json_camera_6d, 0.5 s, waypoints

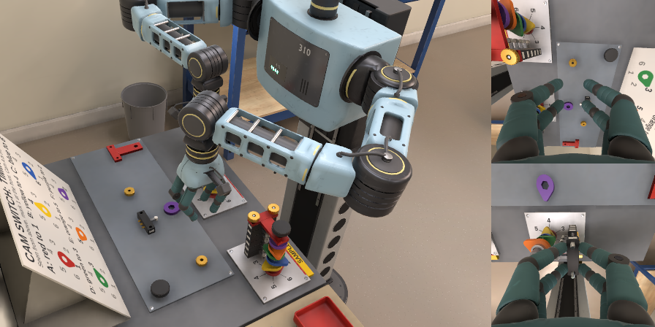R -101 -51 1199, -9 75 66, -52 -60 61, 14, tips 19 -15 131, 19 15 131, -19 15 131, -19 -15 131. L -93 83 980, -10 75 66, -83 30 -47, 28, tips 18 22 131, 19 -22 131, -19 -22 132, -19 22 131. Camera 887, 9 -75 -65
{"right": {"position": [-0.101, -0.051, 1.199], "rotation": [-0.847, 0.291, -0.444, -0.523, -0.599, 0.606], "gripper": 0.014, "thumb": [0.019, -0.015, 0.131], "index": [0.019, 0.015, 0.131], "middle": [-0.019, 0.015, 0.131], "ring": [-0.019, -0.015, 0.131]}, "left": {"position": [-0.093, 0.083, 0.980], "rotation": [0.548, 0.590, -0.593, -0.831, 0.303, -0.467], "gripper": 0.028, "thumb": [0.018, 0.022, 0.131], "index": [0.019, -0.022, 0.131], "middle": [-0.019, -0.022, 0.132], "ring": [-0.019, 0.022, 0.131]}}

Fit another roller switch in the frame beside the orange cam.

{"right": {"position": [-0.104, -0.029, 1.219], "rotation": [-0.844, 0.297, -0.446, -0.529, -0.595, 0.605], "gripper": 0.000, "thumb": [0.019, -0.010, 0.129], "index": [0.019, 0.006, 0.127], "middle": [-0.019, 0.005, 0.127], "ring": [-0.019, -0.005, 0.127]}, "left": {"position": [-0.093, 0.083, 0.981], "rotation": [0.542, 0.591, -0.597, -0.835, 0.297, -0.464], "gripper": 0.028, "thumb": [0.018, 0.022, 0.131], "index": [0.019, -0.022, 0.131], "middle": [-0.019, -0.022, 0.132], "ring": [-0.019, 0.021, 0.131]}}
